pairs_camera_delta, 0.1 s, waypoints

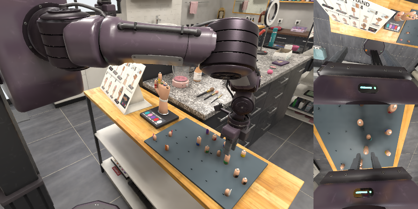R 281 172 719, -1 86 51, 76 -32 56, 31. L -242 -358 923, -1 86 51, 71 36 -61, 110. Base. Camera 1437, 1 -86 -51

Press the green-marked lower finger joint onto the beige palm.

R: position x=+0 y=+0 z=+0 | L: position x=+0 y=+0 z=+0 rotation rx=+0.0 ry=+0.0 rz=-0.1 | base forward=+0 left=+0 turn_left=+0.0
